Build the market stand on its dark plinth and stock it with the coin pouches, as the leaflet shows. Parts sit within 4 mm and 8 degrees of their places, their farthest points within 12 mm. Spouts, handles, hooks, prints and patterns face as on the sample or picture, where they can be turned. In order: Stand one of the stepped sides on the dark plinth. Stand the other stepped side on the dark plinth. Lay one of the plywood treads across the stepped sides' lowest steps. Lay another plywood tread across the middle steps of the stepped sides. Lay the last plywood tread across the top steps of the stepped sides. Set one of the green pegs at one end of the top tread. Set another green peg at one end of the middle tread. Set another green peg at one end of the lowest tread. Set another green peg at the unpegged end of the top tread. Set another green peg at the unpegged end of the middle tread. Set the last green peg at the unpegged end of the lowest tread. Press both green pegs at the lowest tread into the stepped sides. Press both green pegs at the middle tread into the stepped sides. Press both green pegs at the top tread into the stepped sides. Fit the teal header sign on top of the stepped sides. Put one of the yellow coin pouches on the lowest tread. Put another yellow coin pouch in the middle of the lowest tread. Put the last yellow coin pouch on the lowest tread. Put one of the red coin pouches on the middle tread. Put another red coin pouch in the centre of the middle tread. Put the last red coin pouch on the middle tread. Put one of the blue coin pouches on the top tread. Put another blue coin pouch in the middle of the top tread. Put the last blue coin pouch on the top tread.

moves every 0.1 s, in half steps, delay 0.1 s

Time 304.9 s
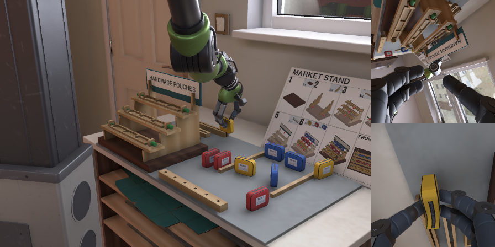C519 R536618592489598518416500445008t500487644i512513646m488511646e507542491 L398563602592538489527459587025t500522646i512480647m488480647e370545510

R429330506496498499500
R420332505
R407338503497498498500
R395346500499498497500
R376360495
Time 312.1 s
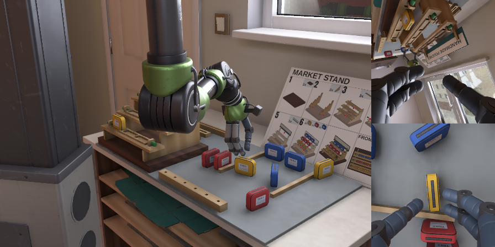C519 R543619527516598487438500422026t500478646i512521647m488521647e494559439 L398563602592538489527459587025t500522646i512480647m488480647e370545511

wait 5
R500500500
hold
hold
hold
R503518495500502500500
R506538494
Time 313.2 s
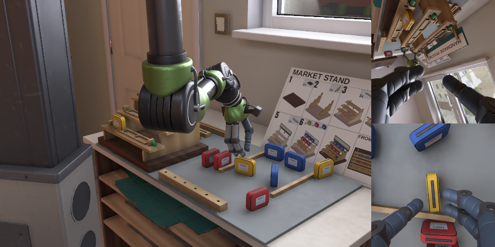C519 R543620527516598487438500422026t500478646i512521647m488521647e494559439 L398563602592538489527459587025t500522646i512480647m488480647e370545510

R508552491
R510556492
R508540491
hold
R502508497
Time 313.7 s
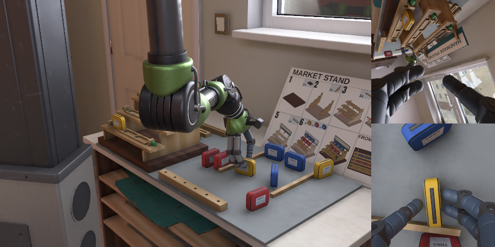C519 R544629526516598487437500422026t500478646i512521647m488521647e495559440 L398563602592538489527459587025t500522646i512480647m488480647e370545510

hold
hold
hold
R501500498t500505500i500495500m500496500
Ri500494500m500495500
Rt500505500
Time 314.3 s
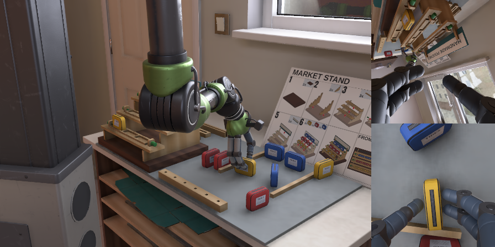C519 R544629526516598487437500422020t500481646i512518647m488519647e495559440 L398563602592538489527459587025t500522646i512480647m488480647e370545510

Rt500504500i500496500m500495500
Rt500503499i500497499m500498500
Rt500505498i500495498m500497499
Rt500505498m500497499
R501496498i500496499
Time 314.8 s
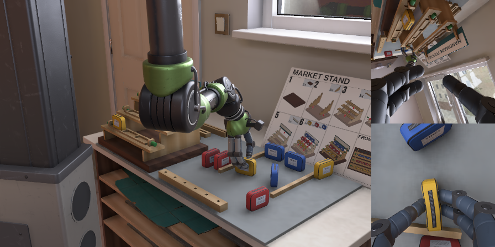C519 R544629526516598487437500422012t500485645i512514646m488515646e495559440 L398563602592538489527459587025t500522646i512480647m488480647e370545510

R501480498
R497456501
R474426507499502504500
R442404515501504510500
R408396523501504513500
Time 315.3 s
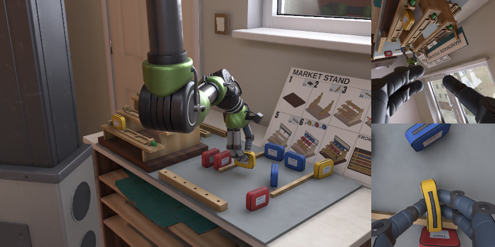C519 R543622527515598487437500423008t500487644i512512646m488514646e494559439 L398563602592538489527459587025t500522646i512480647m488480647e370545510

R379396531500506514500
R363406537498506513500t500502500
R353414545498508513500
R347426550498508511500
R344436555499510509500m500498500
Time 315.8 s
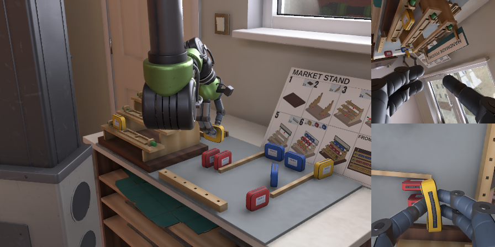C519 R515602535506599487433494426007t500488645i512512646m488513646e495559444 L398563602592538489527459587025t500522646i512480647m488480647e370545511

R341450560501510506500t500501500m500499500
R339462566502512504500i500499500
R338476571504512501500t500500501
R340488576506512499500
R343504581508512496500
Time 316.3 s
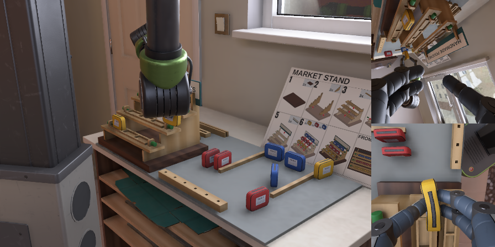C519 R487596547504599487429494430008t500487645i512512646m488513646e491557457 L398563602592538489527459587025t500522646i512480647m488480647e370545510

R348518585512514493500t500501499
R360538585515514491500t500501499
R376554579518512490500
R409560558516510494500i500499500
R444556535512506496500
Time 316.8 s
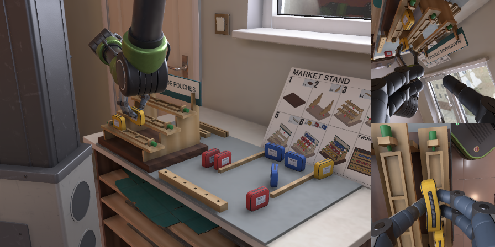C519 R457603566509599496422504437008t500487645i512512646m488513646e476548478 L397563602592538489527459587025t500522646i512480647m488480647e370545510

R474538514
R491520503
hold
hold
hold
